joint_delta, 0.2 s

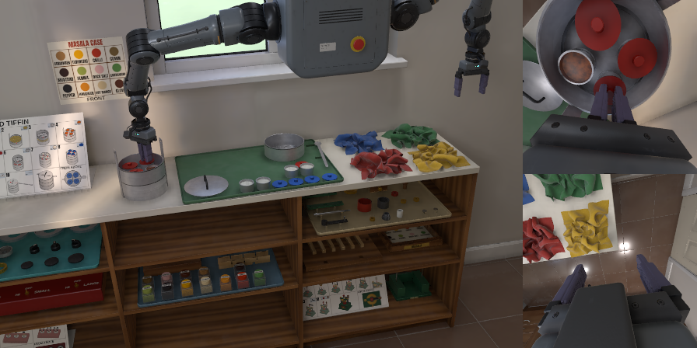R joints 14 123 -70 114 -31 12 96, 167 -626 1125, 0 0 -100, 0 -100 0, 94. L joints 47 82 -88 79 -49 2 41, 313 625 956, 0 0 -100, 72 69 0, 14. Torso joints 639. Base. Camera -1623 566 1822, 87 -17 -45, -22 -98 -4

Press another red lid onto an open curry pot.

R500502499499500502499500 L490491495494515498502486 B500500500
